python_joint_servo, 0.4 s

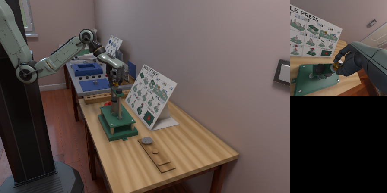R joints -67 9 117 -10 -91 14, 303 473 1027, 0 0 -100, 65 76 0, 5, tips 6 38 149, 34 70 150, 8 54 85, -14 50 75. Torso joints 765. Base. Camera 1246 85 1397, -78 47 -40, 51 86 3
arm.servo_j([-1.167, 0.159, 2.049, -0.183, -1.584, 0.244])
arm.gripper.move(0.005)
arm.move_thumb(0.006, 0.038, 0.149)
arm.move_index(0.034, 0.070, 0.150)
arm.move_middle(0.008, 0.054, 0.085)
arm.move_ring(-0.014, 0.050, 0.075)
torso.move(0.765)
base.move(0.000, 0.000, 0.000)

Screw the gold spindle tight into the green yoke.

arm.servo_j([-1.169, 0.159, 2.049, -0.185, -1.586, 0.245])
arm.gripper.move(0.000)
arm.move_thumb(0.024, 0.049, 0.145)
arm.move_index(0.023, 0.061, 0.146)
arm.move_middle(0.008, 0.054, 0.084)
